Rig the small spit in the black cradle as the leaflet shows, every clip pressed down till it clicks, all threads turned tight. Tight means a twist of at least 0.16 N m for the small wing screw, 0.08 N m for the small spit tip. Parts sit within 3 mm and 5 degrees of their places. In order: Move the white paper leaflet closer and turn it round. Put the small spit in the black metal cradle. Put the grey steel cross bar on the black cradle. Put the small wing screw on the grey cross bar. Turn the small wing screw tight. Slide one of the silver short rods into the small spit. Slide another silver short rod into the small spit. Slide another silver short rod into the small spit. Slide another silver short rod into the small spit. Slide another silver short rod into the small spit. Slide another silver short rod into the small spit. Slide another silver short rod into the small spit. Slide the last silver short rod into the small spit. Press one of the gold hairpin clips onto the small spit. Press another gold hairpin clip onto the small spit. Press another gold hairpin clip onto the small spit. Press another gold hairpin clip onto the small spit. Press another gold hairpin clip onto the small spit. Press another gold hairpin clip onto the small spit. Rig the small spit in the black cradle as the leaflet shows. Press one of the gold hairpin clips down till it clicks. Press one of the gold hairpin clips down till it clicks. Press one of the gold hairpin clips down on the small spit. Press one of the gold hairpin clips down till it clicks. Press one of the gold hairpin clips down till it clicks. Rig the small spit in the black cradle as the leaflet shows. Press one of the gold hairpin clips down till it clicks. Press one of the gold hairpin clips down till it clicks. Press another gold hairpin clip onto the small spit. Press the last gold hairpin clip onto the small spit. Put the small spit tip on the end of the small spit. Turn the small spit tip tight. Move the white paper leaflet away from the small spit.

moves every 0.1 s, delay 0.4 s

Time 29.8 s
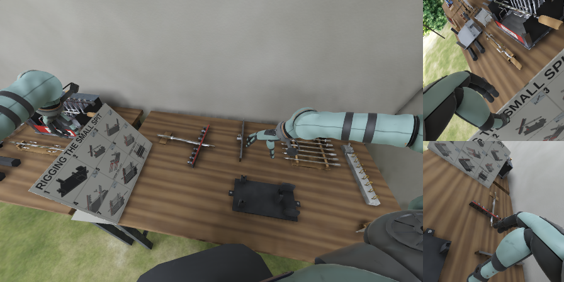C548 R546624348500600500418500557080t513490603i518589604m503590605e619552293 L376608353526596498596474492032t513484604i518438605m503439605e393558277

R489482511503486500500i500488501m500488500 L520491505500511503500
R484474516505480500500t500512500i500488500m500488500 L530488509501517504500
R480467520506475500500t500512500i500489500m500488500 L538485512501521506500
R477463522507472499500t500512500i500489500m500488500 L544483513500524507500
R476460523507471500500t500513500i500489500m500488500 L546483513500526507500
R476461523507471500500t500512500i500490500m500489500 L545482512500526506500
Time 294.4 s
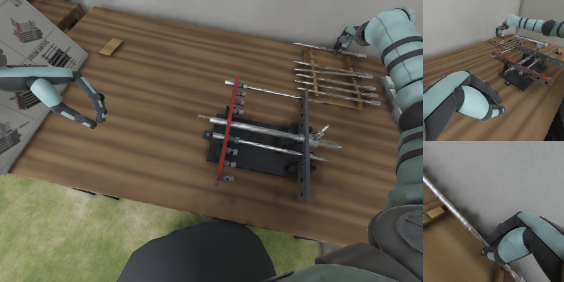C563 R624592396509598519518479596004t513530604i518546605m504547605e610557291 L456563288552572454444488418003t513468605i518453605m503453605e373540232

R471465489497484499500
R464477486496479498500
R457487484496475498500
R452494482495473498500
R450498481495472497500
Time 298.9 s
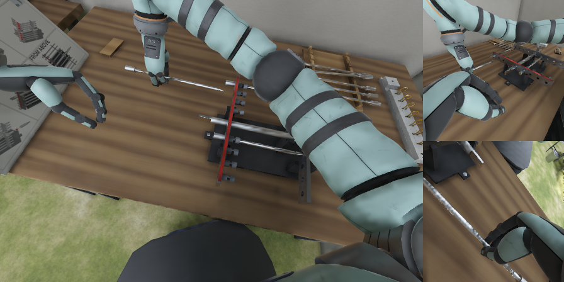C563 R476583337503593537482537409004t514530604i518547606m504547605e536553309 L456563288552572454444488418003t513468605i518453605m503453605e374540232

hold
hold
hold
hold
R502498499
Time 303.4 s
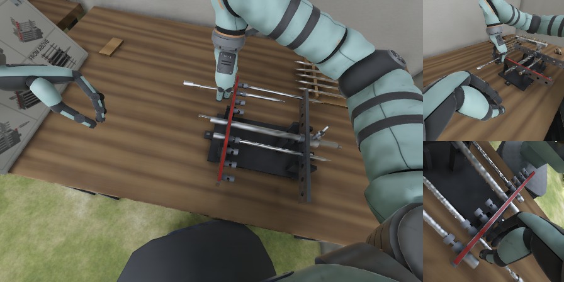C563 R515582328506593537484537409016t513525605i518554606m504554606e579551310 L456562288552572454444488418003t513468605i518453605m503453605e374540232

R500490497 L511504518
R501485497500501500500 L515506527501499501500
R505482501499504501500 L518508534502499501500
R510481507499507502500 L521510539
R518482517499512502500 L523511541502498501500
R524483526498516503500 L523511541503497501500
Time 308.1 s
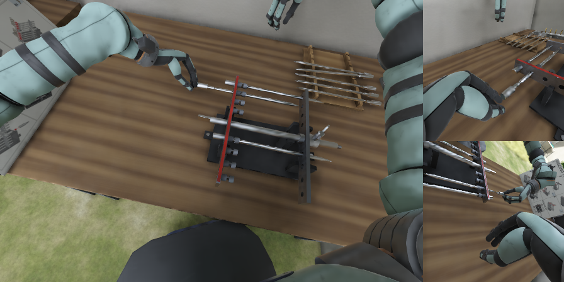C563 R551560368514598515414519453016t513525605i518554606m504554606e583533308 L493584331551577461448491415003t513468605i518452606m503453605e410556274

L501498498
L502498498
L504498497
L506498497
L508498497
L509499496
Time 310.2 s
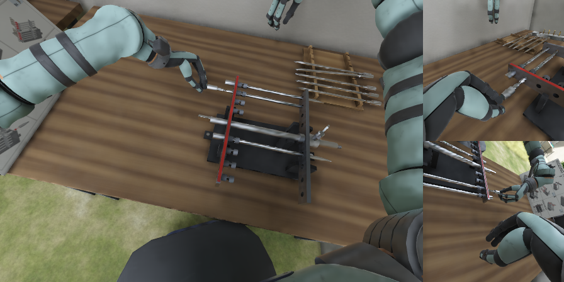C563 R551560368514598515414519453016t513525605i518554606m504554606e583533308 L500584330551577461448491415003t513468605i518453606m503453605e413556275

L512499496
L507498497
L503498498
L502498497
L502498497i501498501
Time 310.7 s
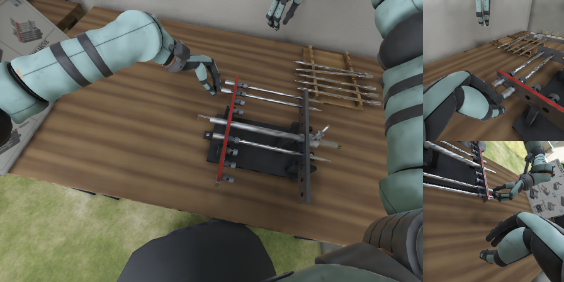C563 R551560368513598515414519453016t513525605i518554606m504554606e583533308 L510584328550577461448491415003t513468605i517453605m503453605e418555278

hold
Li501497501
hold
R504500497500504501500 L500497497i501496501
R510502497501509502500 L498494497
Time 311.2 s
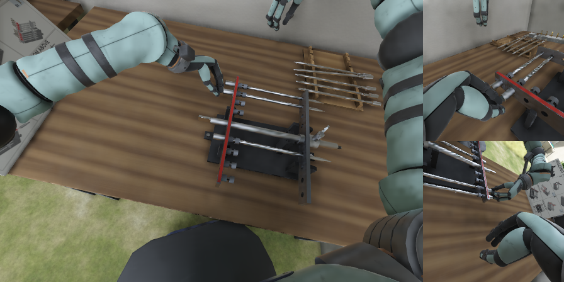C563 R551560368514598515414519453016t513525605i518554606m504554606e583533308 L511584328551577461448491415002t513468605i517455605m503453605e420554278

R519505497501516503500 L495489498i501496501
R527509497500524504500 L491485497
R532512497500530506500 L485482492i500499500
R535512497500533507500 L479481485500501499500i499502500
R537512497501534506500 L471483477499501499500
R537513497501534506500 L465485470
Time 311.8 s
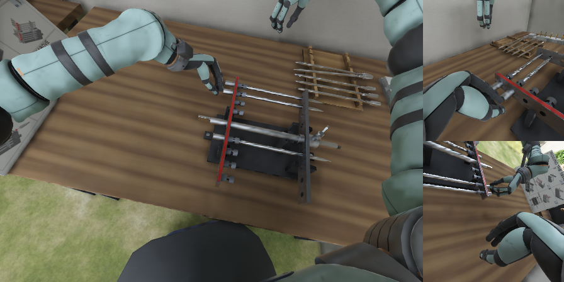C563 R555562368513598514408517465016t513525605i518554606m504554606e590536306 L510582328551577461448491415003t513468605i518452605m503453605e418553278

R536513496501534507500 L462488466498501499500
R537513496502534506500 L461489465
R537513497503534505500 L461490466498502499500
R537513497505534504500 L461489465
R536512497506534503500 L461489465498501500500
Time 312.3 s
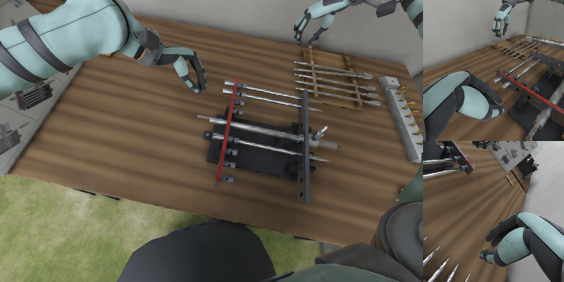C563 R575570367508599507404506527016t513525605i518554606m504554606e611540291 L497574319551577461448492415003t513468605i518453606m503453605e404549271

R536512496506534503500 L461490465497502500500
R536513496506534503500 L461490465498502499500
R536513497506534502500 L462490466498501499500
R533512497506531502500 L465491469498501499500
R528510497505526502500 L470492473498502500500
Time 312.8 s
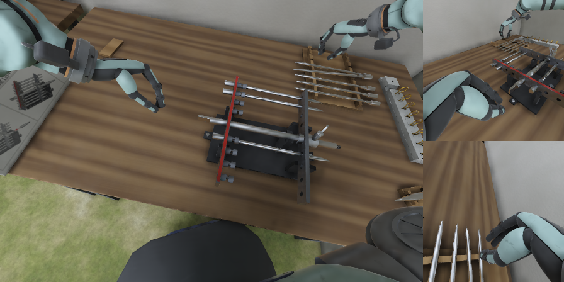C563 R596579366505599510441494580016t513525605i518554606m504554606e625533273 L476568300552575458446490416003t513468605i517453606m503453605e383546252

R520506498504519501500 L479494481
R511503499503512501500 L488496488
R505501499501506500500 L494497494
hold
hold
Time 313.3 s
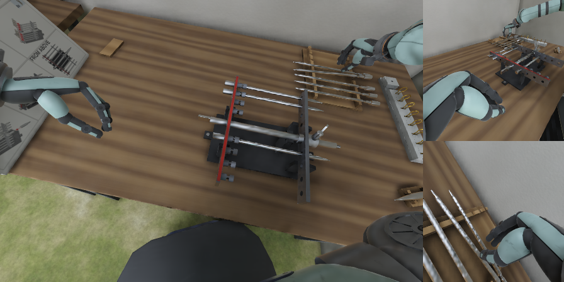C563 R615586365508598517497484599016t513525605i518554606m504554606e627525266 L457564283552573456445489417003t513468605i517453606m503453605e372540229

hold
R500498499
L499499499500500499500
R500500500
R500502500
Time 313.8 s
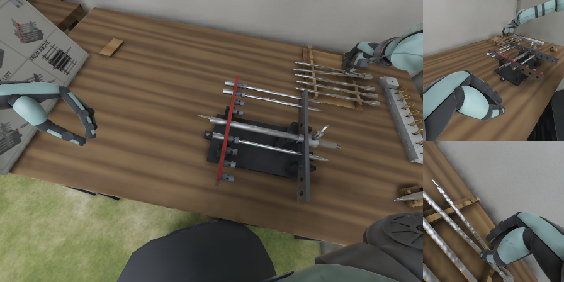C563 R618588365509598518508481598016t513525605i518554606m504554606e627525265 L454563280551573455444488418003t513468605i517453606m503453605e371538225

R500506500
R500510501
R501510501501501500500
R501509501
R500506501
R500503500
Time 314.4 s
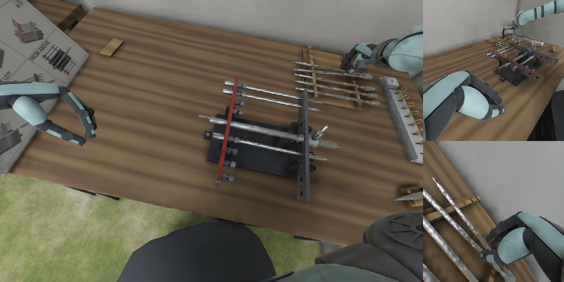C563 R618590366509598518508481598016t513525605i518554606m504554606e627527266 L453563280552572454444488418003t513468605i517453606m503453605e371538224

hold
hold
Rt500504500i500496500m500497500
R500499499t500506500i500494500m500495500
Rt500506500i500493500m500495500
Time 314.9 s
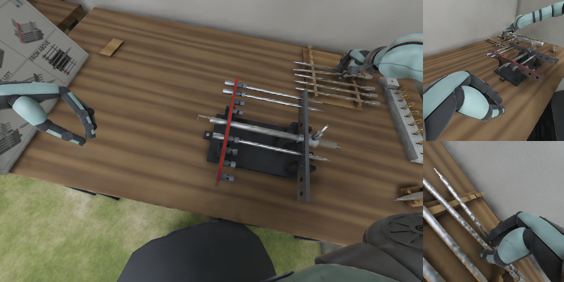C563 R619594367509598519509481598016t513525605i518554606m504554605e627530268 L453563280552572454444488418003t513468605i517453606m503453605e371538224

Rt500506500i500493500m500494500
Rt500501500i500493500m500494500
Ri500498499m500494499
Rt500506498i499495498m500499499
Rt501511497i499495498m500500499
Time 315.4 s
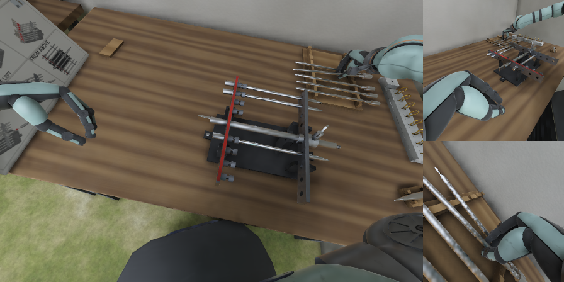C563 R619595367509598518509481598006t513529605i518548606m504549606e627530268 L453563280552572454444488418003t513468605i517453606m503453605e371538224

hold
Rt501510497i500497498m500499499
hold
hold
hold
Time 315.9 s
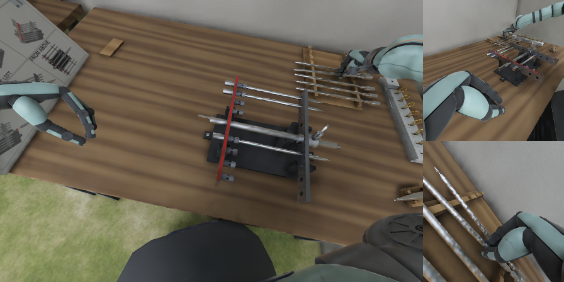C563 R619595367509598519509481598004t512529605i518544606m504546605e627530268 L453563280552572454444488418003t513468605i517453606m503453605e371538224

hold
R498498498
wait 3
R499495499
R499491499
R499487498i500498499
R499484498i500498499
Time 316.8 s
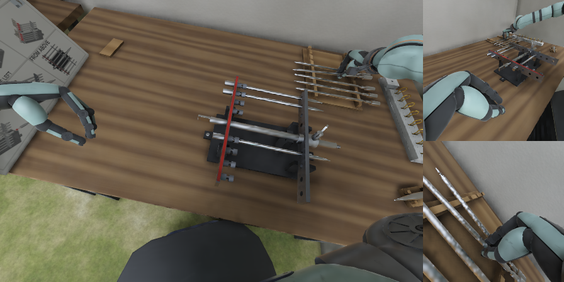C563 R618595367509598519509481598003t513529605i518544606m504546605e627530268 L453563280552572454444488418003t513468605i517453606m503453605e371538224

R500485499i500498499
R500490499t501509498
hold
R500497499
hold
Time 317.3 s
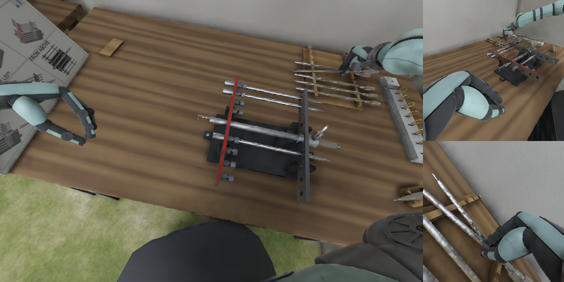C563 R618591367509598519509481598003t512529605i518544606m504546605e627528267 L453563280552572454444488418003t513468605i517453606m503453605e371538224

R499497498
hold
hold
R500499498500501501500
R500500498500502501500
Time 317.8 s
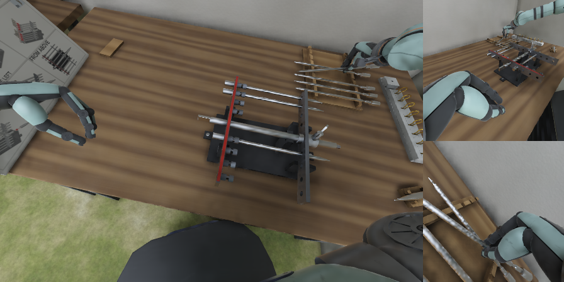C563 R618589367509598519509481598004t512529605i518544606m504547605e627527266 L453563280552572454444488418003t513468605i517453606m503453605e371538224

R500501497500505501500
R500502496500507502500
R499502496501507502500
R499502496501507502500
R500502496500507502500
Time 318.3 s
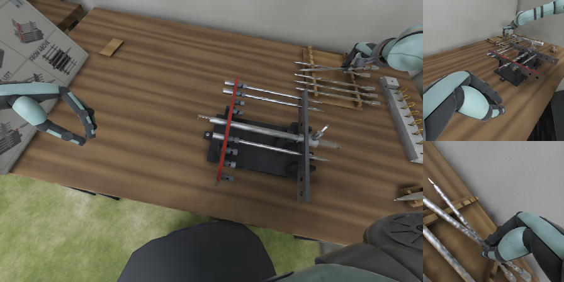C563 R618589367509598518510481598004t512529605i518544606m504547605e627527266 L453563280552572454444488418003t513468605i517453606m503453605e371538224

R500502496500506502500
R499502497500505502500t503509497
R499500497500504501500
hold
R500498498
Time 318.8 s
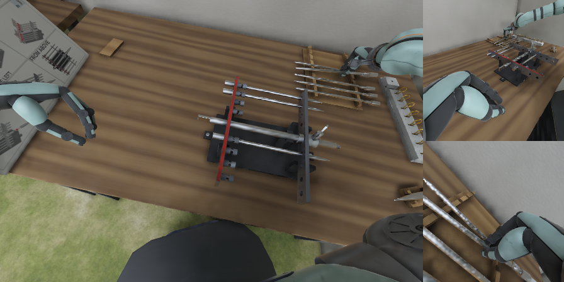C563 R618591365507598518524481595004t512529605i518544606m504547605e627528267 L453563280552572454444488418003t513468605i517453606m503453605e371538224

hold
hold
R500499499500499501500
R500501499
R500502499501499501500
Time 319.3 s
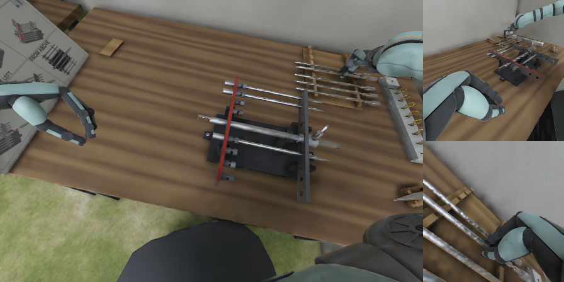C563 R618593365507598517530482594004t512529605i518544606m504547605e627528267 L453563280552572454444488418003t513468605i517453606m503453605e371538224

R500503499501499502500
R500502499
R499501499t502507498i499499499m500499499
Rt501502500i500499500m500499500
R500498498t500499500i500501500m500501500
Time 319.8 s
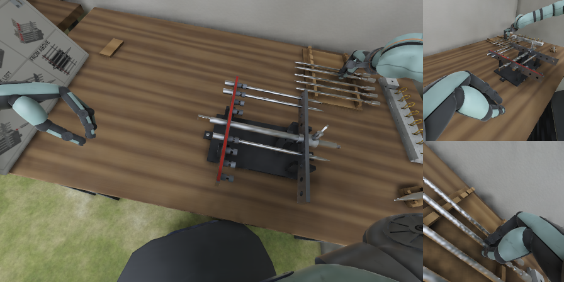C563 R618594365505598518529482594004t513529605i518544606m504547605e627529267 L453563280552572454444488418003t513468605i517453606m503453605e371538224

Rt500499500m500501500
Rt500499500i500502501m500502500
Rt500498500i500503501m500503500
Rt500495499i500508500m500506500
Rt501494499i500513500m500506500
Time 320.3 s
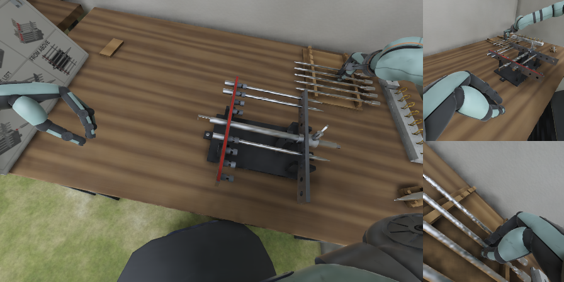C563 R618595365504598518529482594005t512528605i518545606m504547605e627530267 L453563280552572454444488418003t513468605i517453606m503453605e371538224

Rt501498499i500511500m500504500
Ri500504499
Rt500502500
R499496498i500497499
R499493498
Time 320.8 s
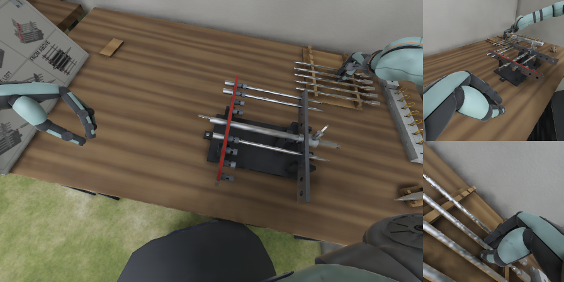C563 R619595365504598518529482594015t512524605i518551607m503553605e627529267 L453563280552572454444488418003t513468605i517453606m503453605e371538224

R499489498499499500500
R499486497497497500500
R499486498495495498500
R499487500493494497500
R499490500493495498500
